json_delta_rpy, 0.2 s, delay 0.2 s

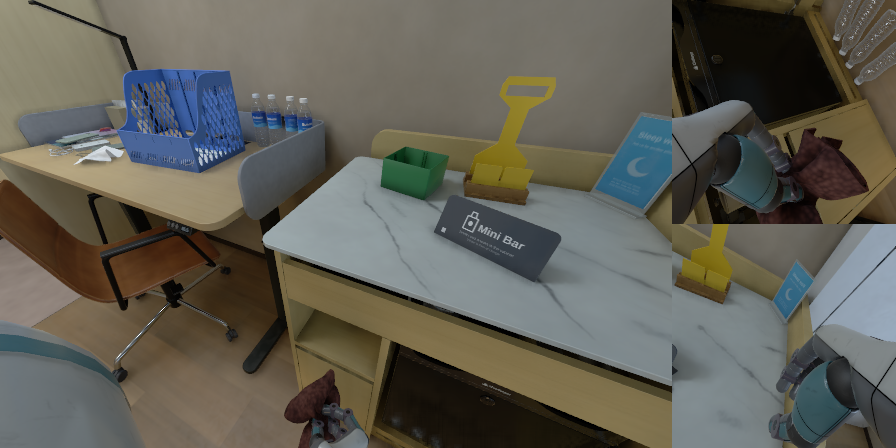R 703 -202 1086, 0 1 -100, 100 0 0, 30, tips 21 33 153, 30 83 155, 6 83 155. L 401 211 565, 32 73 -60, -74 59 32, 2, tips 28 -40 155, 31 -69 157, 5 -55 152. Base. Head 40 34. Camera 250 57 1231, 63 53 -56, 64 -77 0

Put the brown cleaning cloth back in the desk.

{"left": {"position": {"x": 5.1, "y": 53.5, "z": -10.7}, "rotation": {"roll": -4.1, "pitch": 2.0, "yaw": 6.8}, "grip": 0.00}}
